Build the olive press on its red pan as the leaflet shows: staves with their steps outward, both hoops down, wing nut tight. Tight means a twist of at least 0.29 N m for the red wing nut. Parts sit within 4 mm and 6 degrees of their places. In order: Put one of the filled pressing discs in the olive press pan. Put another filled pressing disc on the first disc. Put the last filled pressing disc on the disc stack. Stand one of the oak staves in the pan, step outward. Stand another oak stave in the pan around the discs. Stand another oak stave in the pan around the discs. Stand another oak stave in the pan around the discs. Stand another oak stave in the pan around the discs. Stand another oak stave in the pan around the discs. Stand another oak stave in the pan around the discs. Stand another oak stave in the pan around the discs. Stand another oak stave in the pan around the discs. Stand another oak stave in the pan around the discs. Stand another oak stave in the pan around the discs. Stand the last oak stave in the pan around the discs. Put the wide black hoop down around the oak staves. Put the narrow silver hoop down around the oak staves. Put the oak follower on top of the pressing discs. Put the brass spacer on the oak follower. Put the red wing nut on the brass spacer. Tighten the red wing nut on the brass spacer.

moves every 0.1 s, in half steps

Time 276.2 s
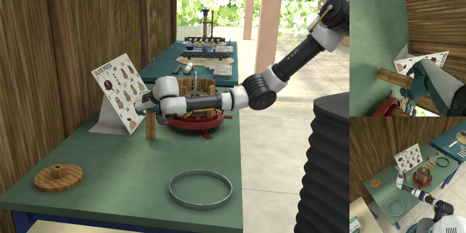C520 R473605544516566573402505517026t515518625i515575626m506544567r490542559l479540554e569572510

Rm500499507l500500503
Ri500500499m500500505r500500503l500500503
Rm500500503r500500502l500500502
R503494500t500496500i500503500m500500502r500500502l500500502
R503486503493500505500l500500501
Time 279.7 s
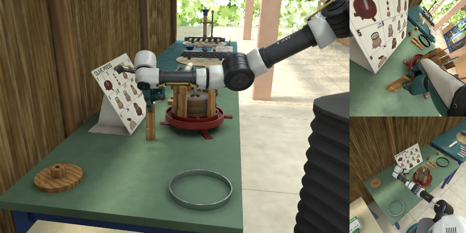C520 R474599548500600500518500598000t515537624i517557625m506544570r490540562l479539557e549554506

Rm500500497r500500497
Rm500500497r500500497l500500498
Rm500500497r500500497l500500498
hold
Rm500500497r500501498l500501498
hold
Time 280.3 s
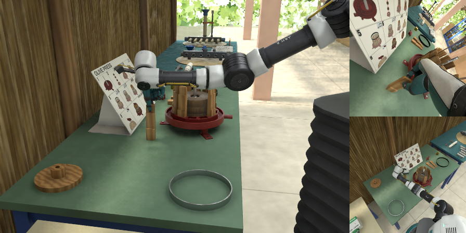C520 R474599548500600500518500598000t515537624i516557625m507544566r491540558l479540553e549554506

R506494499
Rm500501498r499501499l500501499
hold
hold
R503480500r500501499l500501499
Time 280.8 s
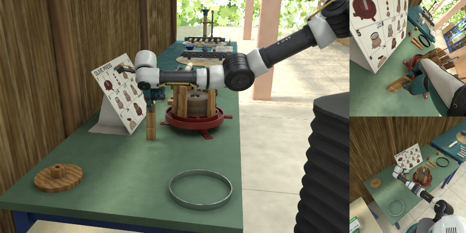C520 R474599548500600500518500598000t515537624i516557625m507545563r490541557l478541551e550554506

R504462498
R504440498500498500500
R505430497500490500500
R508430494502474501500
R513438490502458501500
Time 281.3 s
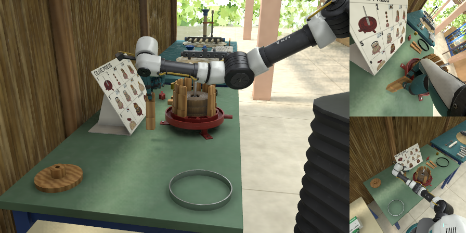C520 R474586547500600501510499599000t515537624i516557625m507545563r490542556l478542551e551554510

R517442486503444500500
R517440486503436500500
R516444484503436500500
R513450485502444501500
R510466488500460500500
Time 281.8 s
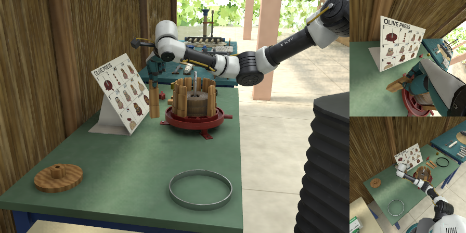C520 R478573544499600504460496592000t515537624i516557625m507545563r490542556l478542551e564556529

R508478491500474500500
R502486494
R501492496
hold
hold
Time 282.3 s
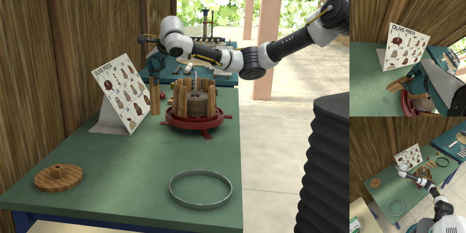C520 R478571543498600503450496586000t515537624i516557625m507545563r490542556l478542551e566553534

hold
hold
hold
R500496500
hold
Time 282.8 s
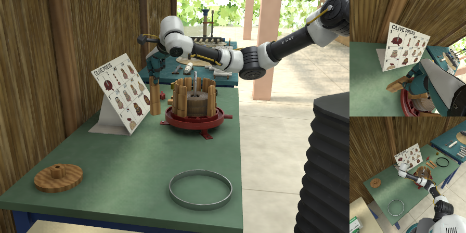C520 R478571543498600503450496586000t515537624i516557625m507545563r490542556l478542551e566553534

hold
hold
B498503497
B492511490
B483521480
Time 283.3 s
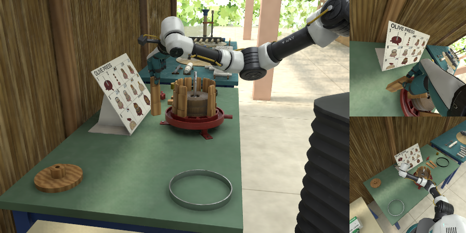C520 R480572544499600503451497587000t515537624i516557625m507545563r490542556l478542551e569553534

B476531471
B471538465
B469541462
B470539464
B474534468
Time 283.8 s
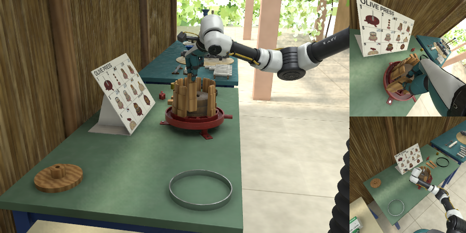C520 R518570551498600504462496593000t515537624i516557625m507545563r490542556l478542551e603553530

B481525476
B489515485
hold
Rt503512496r500501500
hold
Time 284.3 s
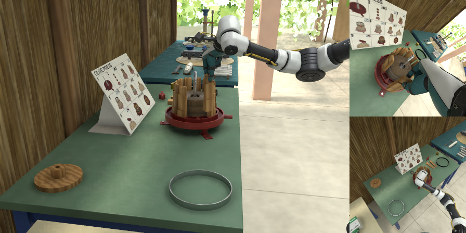C520 R530571553499600503467496594000t515537624i516557625m507545563r490542556l478542551e614553527

hold
hold
hold
hold
hold
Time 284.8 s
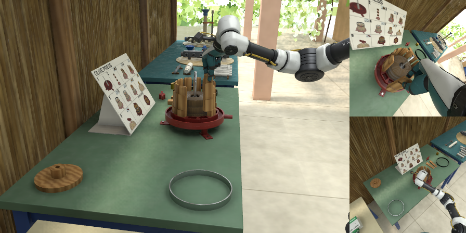C520 R530571553499600504467496594000t516537624i516557625m507545563r490543556l478542551e615553528

hold
hold
hold
hold
hold
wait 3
